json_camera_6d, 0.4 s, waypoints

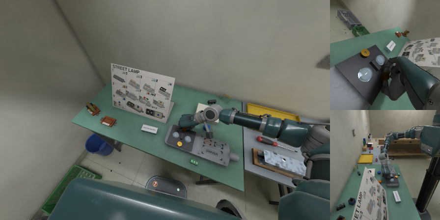R 115 118 667, -1 53 85, -99 -9 5, 7, tips 12 32 107, 23 63 110, 7 45 69, -10 42 62, -21 41 56. Base. Camera 1510, 0 -57 -82
{"arm": {"position": [0.115, 0.118, 0.667], "rotation": [-0.104, 0.845, -0.525, -0.995, -0.091, 0.050], "gripper": 0.007, "thumb": [0.012, 0.032, 0.107], "index": [0.023, 0.063, 0.110], "middle": [0.007, 0.045, 0.069], "ring": [-0.010, 0.042, 0.062], "little": [-0.021, 0.041, 0.056]}, "base": [0.000, 0.000, 0.000]}

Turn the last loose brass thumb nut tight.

{"arm": {"position": [0.114, 0.119, 0.668], "rotation": [-0.104, 0.844, -0.526, -0.995, -0.092, 0.049], "gripper": 0.000, "thumb": [0.019, 0.028, 0.107], "index": [0.018, 0.065, 0.109], "middle": [0.007, 0.045, 0.068], "ring": [-0.010, 0.042, 0.062], "little": [-0.021, 0.041, 0.056]}, "base": [0.000, 0.000, 0.000]}
